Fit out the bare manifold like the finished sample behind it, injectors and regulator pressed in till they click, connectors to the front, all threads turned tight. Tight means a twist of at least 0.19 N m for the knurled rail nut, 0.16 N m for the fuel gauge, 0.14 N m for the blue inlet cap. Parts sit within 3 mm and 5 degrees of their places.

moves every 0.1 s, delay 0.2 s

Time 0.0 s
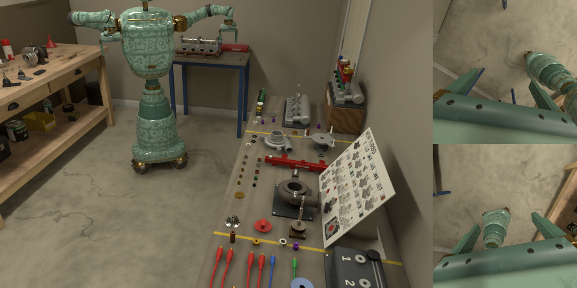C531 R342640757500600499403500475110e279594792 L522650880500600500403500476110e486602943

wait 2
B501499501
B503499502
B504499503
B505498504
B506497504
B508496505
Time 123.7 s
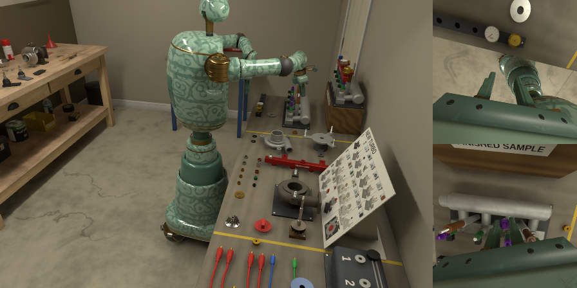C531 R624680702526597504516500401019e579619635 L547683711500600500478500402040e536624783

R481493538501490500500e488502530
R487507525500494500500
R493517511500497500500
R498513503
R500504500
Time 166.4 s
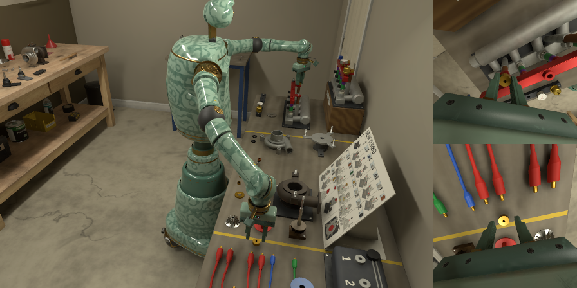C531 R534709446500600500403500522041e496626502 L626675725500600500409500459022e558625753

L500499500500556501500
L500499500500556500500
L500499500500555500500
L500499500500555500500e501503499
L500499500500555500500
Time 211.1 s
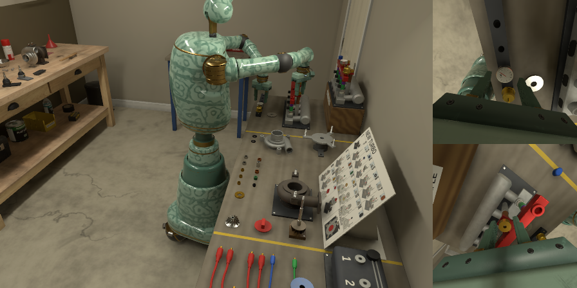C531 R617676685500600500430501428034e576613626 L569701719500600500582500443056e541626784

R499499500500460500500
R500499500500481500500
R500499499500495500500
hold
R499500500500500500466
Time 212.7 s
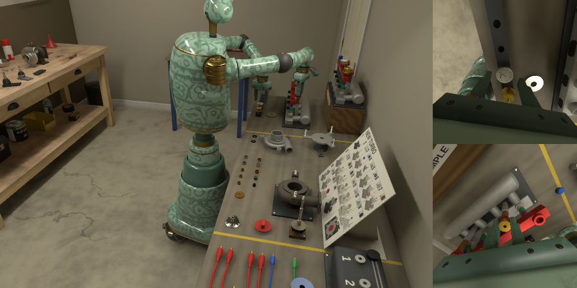C531 R617676685500600501424500435022e576614626 L569701720500600500582500443056e541626784

R500500500499556500500
R500500500499555500500
R500500500500555500500
R501500500500556500500
R501500500499556500500
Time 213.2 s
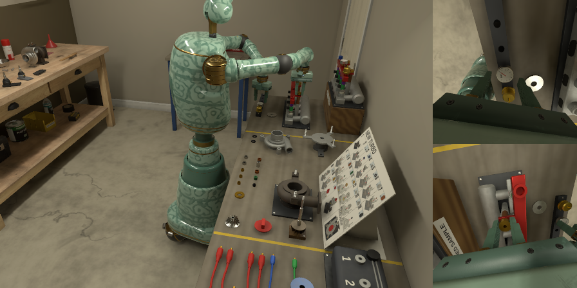C531 R617676685500600500406500533022e576615625 L569701719500600500582500443056e541626784

R501500500499555499500
R501500499499555499500
R502500499499556499500
R502500499499556499500e500508502
R502500499499556499500
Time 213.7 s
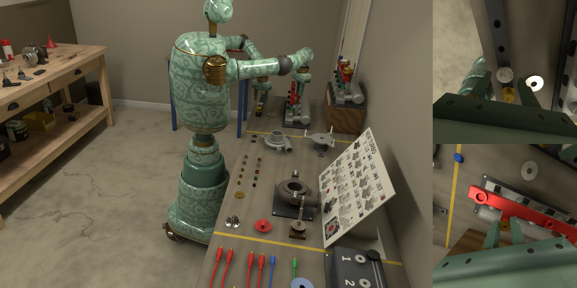C531 R616676686500600500481500598022e576617625 L569701720500600500582500443056e541626784

R502500499499556499500
R502500499499555500500
R502500498499555500500
R502500498499556500500
R501500498499556500500
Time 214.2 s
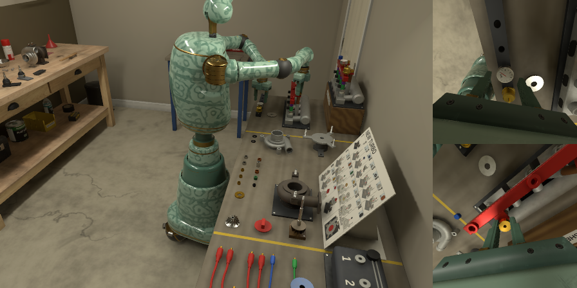C531 R617676686500600501575500566022e576621625 L569701720500600500582500443056e541626784

R501500498499556500500
R501500498499556500500
R501500498499556500500
R500500498499556500500e499509503
R500500498499551501500
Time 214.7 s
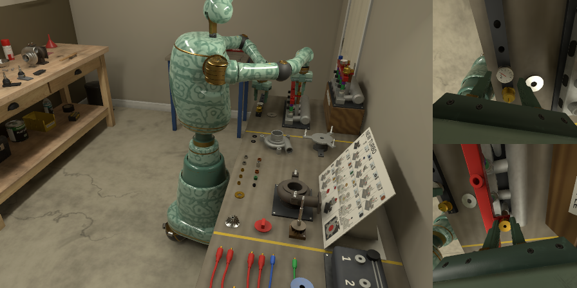C531 R617676686500600501594500467022e576624625 L569701720500600500582500443056e541626784

R500500498499532501500
R500500498499512500500
hold
hold
R500500498499500500512
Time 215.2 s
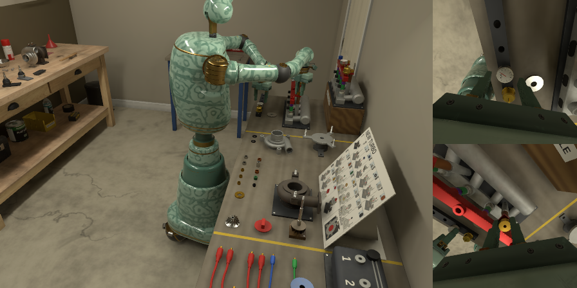C531 R617676686500600501567500426022e576626626 L569701720500600500582500443056e541626784

hold
hold
R499499500500499500500
R499499500500496500500
R499500500500478500500
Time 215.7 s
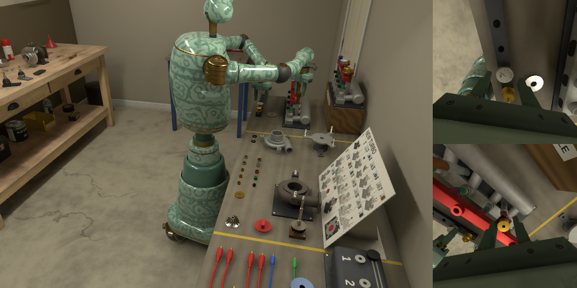C531 R617676685500600500567500426034e576626626 L569701719500600500582500443056e541626784

R499500500500458500500
R499499500500449500500
R500499500500448501500
R500499500500448501500
R499499500500448500500
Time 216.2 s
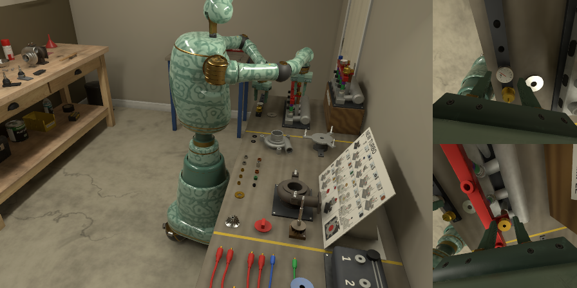C531 R617676685500600500599500488034e576623626 L569701720500600500582500443056e541626784

R500499499501448500500
R499500499500449500500
R500500500500449500500
R499499500500448500500
R499499500500448500500
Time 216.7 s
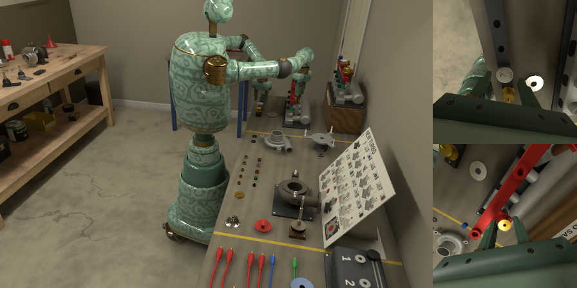C531 R617676685500600500566500576034e576620626 L569701720500600500582500443056e541626784

R500499499500448500500e500499500
R500499500501448501500
R499500500501448501500
R499500500500448500500
R500500500500448500500
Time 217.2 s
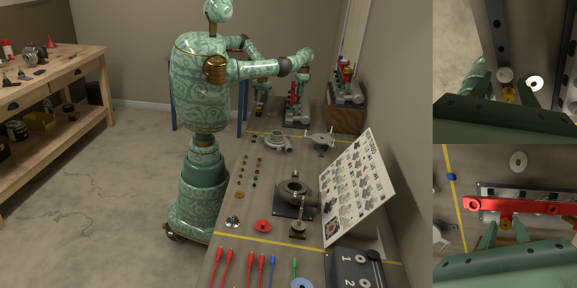C531 R617676685500600500473500596034e576618626 L569701720500600500582500443056e541626784

R500499500500448500500
R500499500500448500500
R500499499501448500500
R499499500501452501500
R499499499500470500500
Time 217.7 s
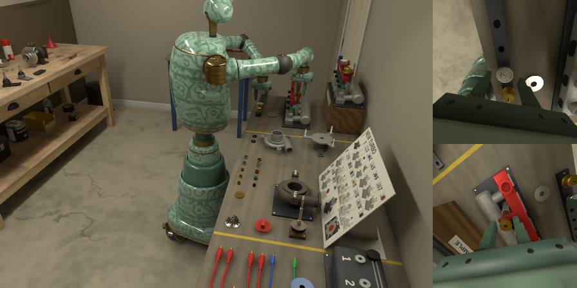C531 R617676685500600500405500531034e576615626 L569701720500600500582500443056e541626784

hold
R500500500500499500500
R500500500500500500466
hold
hold
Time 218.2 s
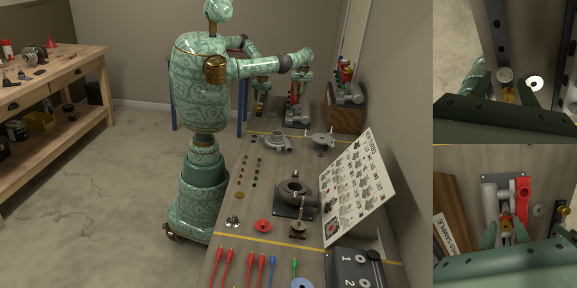C531 R617676685500600500400500505034e576615626 L569701720500600500582500443056e541626784

hold
R501499500500504500500
R501499500500521500500
R501499500500540500500
R501499500500549499500
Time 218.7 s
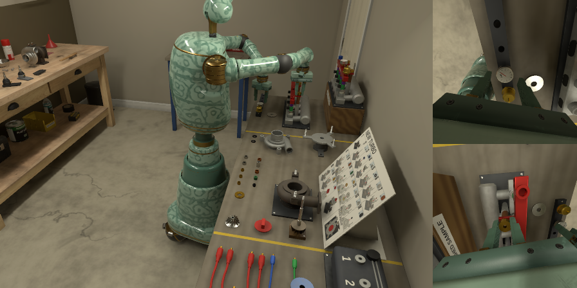C531 R617676685500600500402500518022e576615626 L569701719500600500582500443056e541626784

R501499500500551499500
R501499500500552499500e501507499
R501499499499552499500
R501499499499551499500
R502499499499551499500
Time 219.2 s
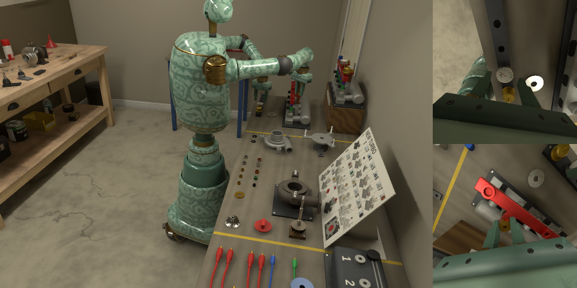C531 R617676685500600500456500590022e576617625 L569701720500600500582500443056e541626784

R502499499499551499500
R502499499499551499500
R502499499499552499500
R502499498499552499500
R502499498499551500500
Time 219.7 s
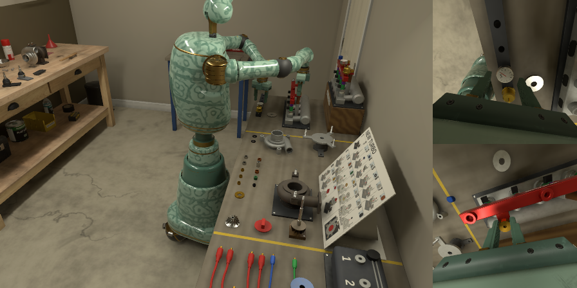C531 R617676686500600501547500588022e576620625 L569701720500600500582500443056e541626784

R501499498499551500500
R501499498499552500500
R501499498499548500500e499508502
R501499498499530500500
R501499498499512500500
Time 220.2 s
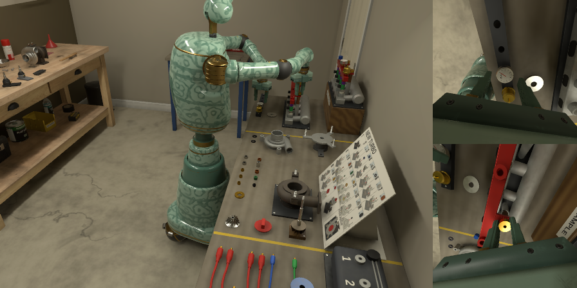C531 R617676686500600501599500516022e576623625 L569701720500600500582500443056e541626784

hold
hold
R501499498500502500516 L500507499
L500514499
L500516499
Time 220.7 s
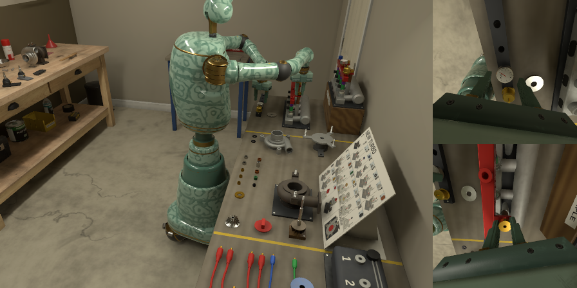C531 R617676686500600501600500506030e576623626 L569702719500600500582500443056e541627784

L500514500
L500508500
L500503500
hold
hold
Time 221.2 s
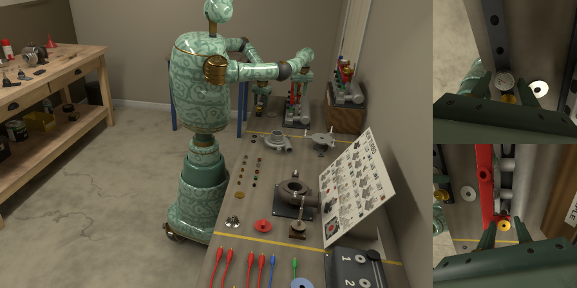C531 R617676685500600500600500505038e576623626 L569709719500600500582500443056e541631783

R499500500 L499499500500500500460
L499499500500500500460
L500499500500500500460
L500500500499500500490
R499498499 L500497499499500500490
R497491497 L503487499500499500490
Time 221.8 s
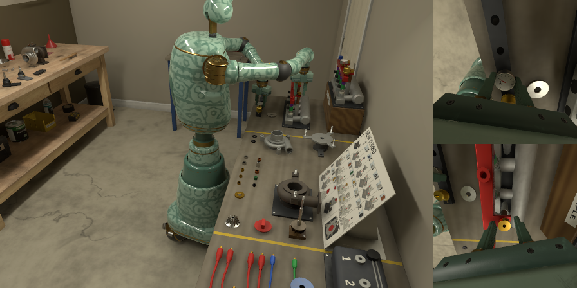C531 R617676685500600500600500505038e576623626 L569708719500600500582500443039e541631783

R494484493502500500500 L508474497
R487485482505500500500 L520466494
R479490472508500501515 L530464491
R474493467510500501500 L535464489
R473493466510500501500 L536464489
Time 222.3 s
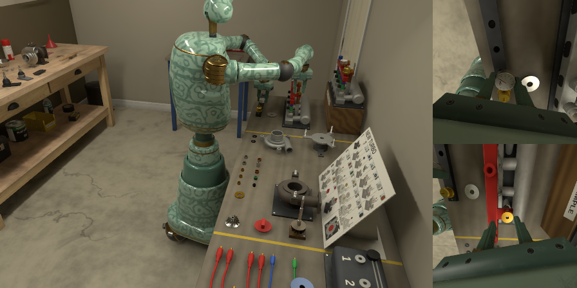C531 R613671680500600505600500505038e579623610 L575697718500600499582500443039e545623781

R473493467509500501500 L536464490
R474494469509500502500 L535464490
R480499476507500502500 L535464490
R487504484505500501500 L536464490
R493504493 L536464491
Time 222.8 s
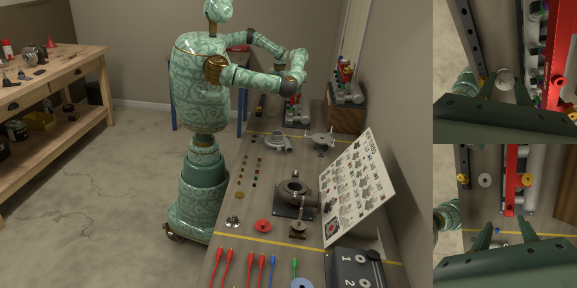C531 R599667663499597523600500505053e575631583 L594678712499600500582500443039e554612770

R497501498 L534466491
L527476492
L519487494
L510494497
hold
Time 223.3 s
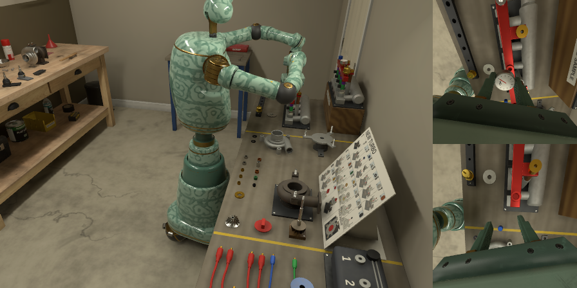C531 R597669660499597526600500505053e574633580 L612662707499600500582501443039e560605758

hold
hold
hold
hold
L499508501
L499515502
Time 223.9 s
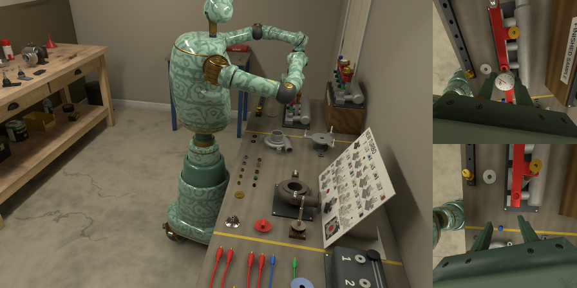C531 R597669660499597526600500505053e574633580 L613661706500600500582500443039e561605757

L499516501
L499514500
L499513500
L499512500
L499507500
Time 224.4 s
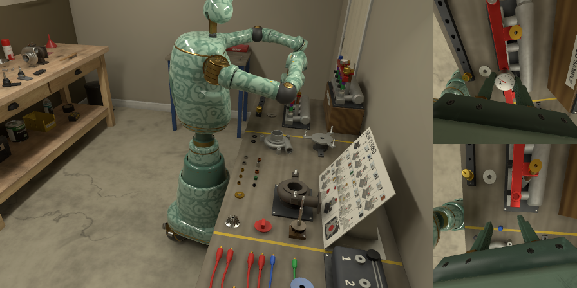C531 R597669660499597526600500505053e574633580 L613668707500600500582500443039e561610758

hold
hold
L500502500500523500500
L500502501500546500500
L501502501500554500500
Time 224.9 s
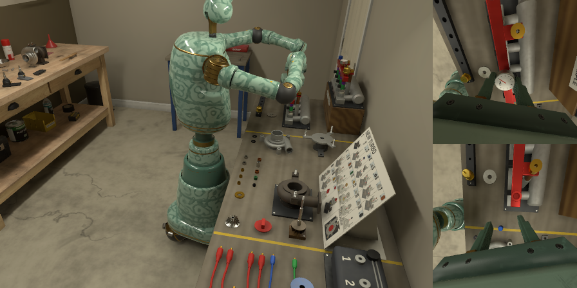C531 R597669660499597526600500505053e574633580 L613670707500600500580500440039e561612758

L501502501500555500500
L501501501500556499500
L501501500500555499500
L501501500500555500500
L502501500500556500500e500518498
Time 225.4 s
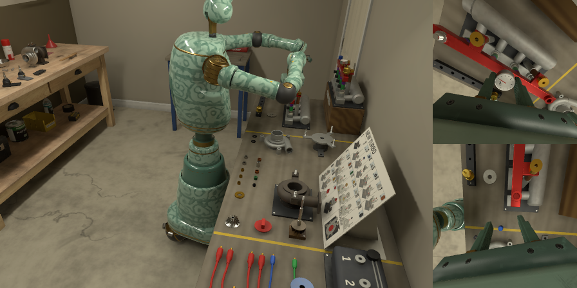C531 R597669660499597526600500505053e574633580 L613670707499600500491500400039e561619758

L502501500500556500500
L502501500500555500500
L502500500500555500500
L502500500500555500500
L502500499500555500500e499517495
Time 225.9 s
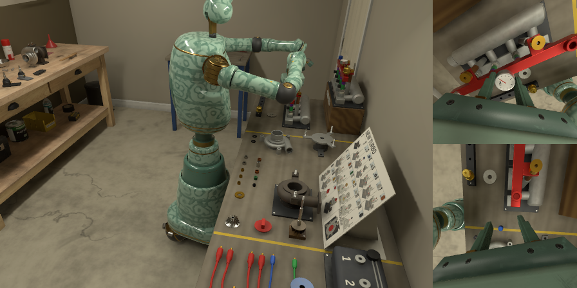C531 R597668660499597526600500505053e574633580 L613670707500600500410500456039e561626757

L502500499500556500500
L501500499500556500500
L501500499500555500500
L501500499500555500500e500516492
L501500499500556500500
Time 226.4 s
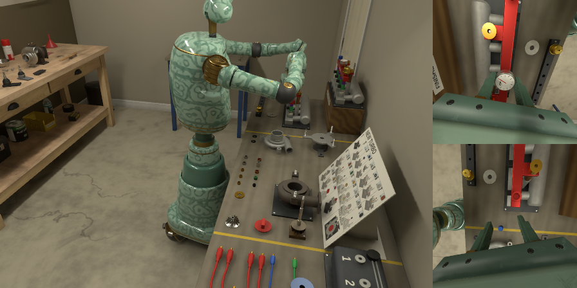C531 R597669660499597526600500505053e574633580 L613670707500600500416500555039e561634755

L501500499500556500500e500506496
L501500499500555500500e501499498
L500500499501555500500e501498499
L500500499501556500500e501499500
L500500499501555500500e501500499
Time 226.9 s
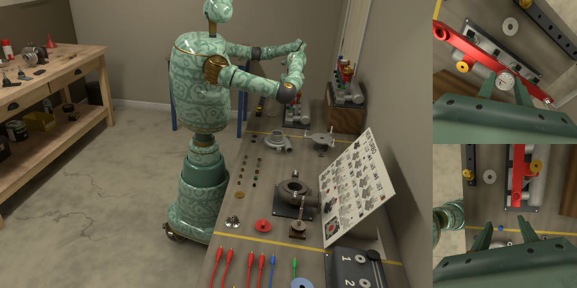C531 R597668660499597526600500505053e574633580 L613670707501600500504500600039e561638753

L500500499501555500500e500501498
L500500500501556500500
L500500500501556500500
L500500500501555500500
L500500500501551500500
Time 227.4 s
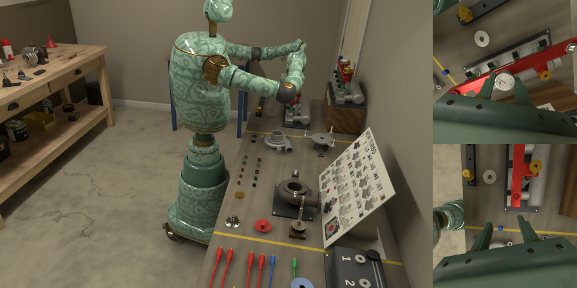C531 R597669660499597526600500505053e574633580 L613671707500600499588500547039e561640752

L500500500500532500500
hold
hold
hold
L500500500500500500510
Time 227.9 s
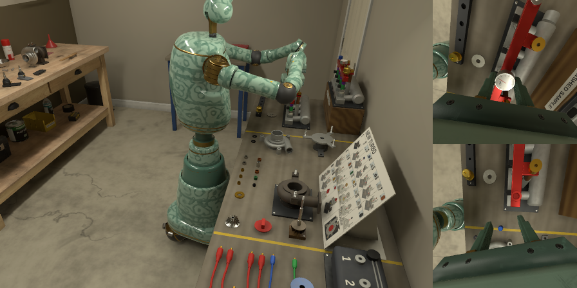C531 R597669660499597526600500505053e574633580 L613671707500600499600500490039e560643750

hold
hold
hold
L500500500500488500500
L500500500500466500500
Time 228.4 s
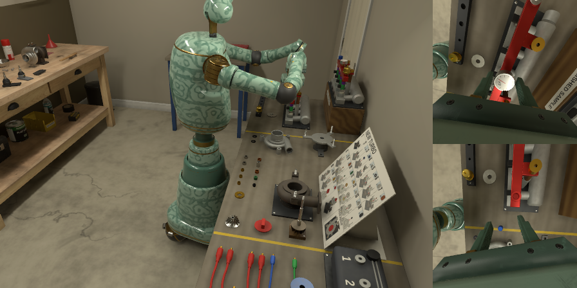C531 R597669660499597526600500505053e574633580 L613671707500600499600500490049e560643750

L500499500501450499500e501489507
L500499500500445499500
L500499500500444500500
L499499500500445500500
L499499500500445500500
